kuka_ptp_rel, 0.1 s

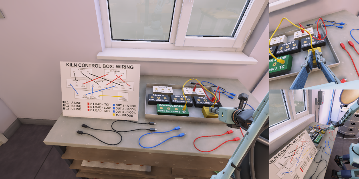R joints 28 22 -16 132 111 39 -143, 505 -234 68, 77 1 -64, 1 -100 0, 11. Torso joints 242. Base. Camera 4 143 589, 77 6 -63, 8 -100 0

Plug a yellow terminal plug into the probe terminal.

PTP_REL {A1 0.06, A2 0.53, A3 -0.05, A4 0.03, A5 0.51, A6 0.33, A7 -0.64}
GRIP(0.0)
